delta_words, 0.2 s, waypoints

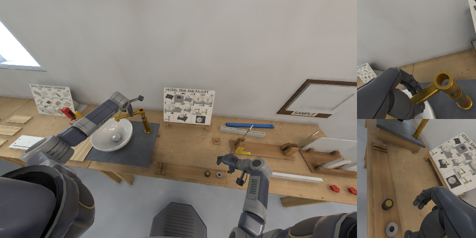R 282 756 254, 0 100 0, -66 0 75, 54, tips 15 12 124, 23 81 125, 6 81 125, -10 41 66, -22 39 60. L -317 580 544, -1 100 0, 41 0 -91, 16, tips 15 -31 124, 23 -62 125, 7 -62 125, -9 -40 59, -20 -38 54. Base. Camera 1679, 0 76 65, 100 0 0

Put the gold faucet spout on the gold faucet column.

R right 0 close 1t500499500i500500500m500500499r500500500l500500500 L down 5 close 15t503472489i498514495m499514494r500500500l501500500 B500500500
